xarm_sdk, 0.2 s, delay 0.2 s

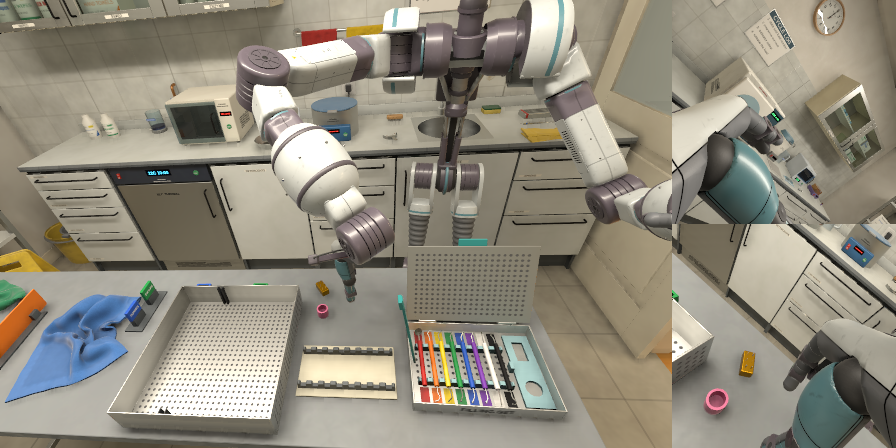R 604 -268 104, 6 0 -100, -92 -39 -6, 37, tips 22 19 154, 22 97 155, 9 54 92. L 760 229 409, 23 -97 1, -97 -23 -12, 119, tips 21 14 152, 30 -130 154, 6 -130 154. Base. Camera 1140 -125 703, -77 -22 -60, -22 97 -8
right.set_servo_cartesian([604.0, -268.4, 104.1, -176.8, -1.2, -67.0])
right.set_gripper_position(263)
right.move_thumb(21.6, 18.5, 153.7)
right.move_index(21.6, 97.5, 154.7)
right.move_middle(8.7, 54.1, 92.5)
left.set_servo_cartesian([759.8, 229.4, 409.2, -85.0, -83.2, -171.7])
left.set_gripper_position(850)
left.move_thumb(21.4, 13.5, 151.9)
left.move_index(29.9, -129.6, 153.6)
left.move_middle(5.8, -130.1, 154.5)
base.move(0.0, 0.0, 0.0)

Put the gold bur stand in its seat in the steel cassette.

right.set_servo_cartesian([569.5, -321.0, 81.1, -179.6, -0.3, -50.3])
right.move_thumb(21.8, 18.6, 153.7)
right.move_index(21.6, 97.6, 154.6)
right.move_middle(8.7, 54.1, 92.6)
left.set_servo_cartesian([760.1, 229.2, 409.5, -85.1, -83.1, -171.6])
base.move(-0.2, 0.0, 0.0)
